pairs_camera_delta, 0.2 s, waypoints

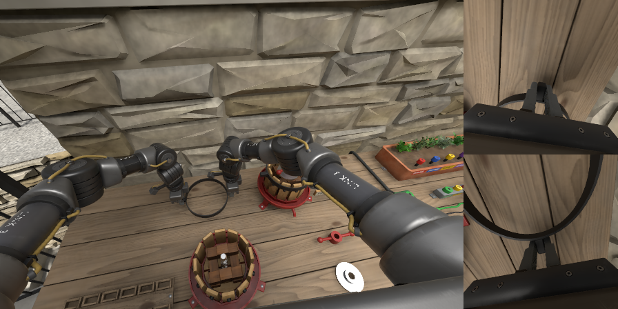R -3 179 829, 0 68 73, -18 -72 67, 16. L -228 208 801, -1 69 73, -17 -72 68, 16. Base. Camera 774, 0 -69 -73

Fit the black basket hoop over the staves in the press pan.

R: position x=+13 y=-19 z=-53 rotation rx=-0.2 ry=-0.3 rz=-0.1 grip=-16 | L: position x=+13 y=-21 z=-52 rotation rx=+0.0 ry=+0.5 rz=+0.1 grip=-16 | base forward=+0 left=+0 turn_left=+0.0
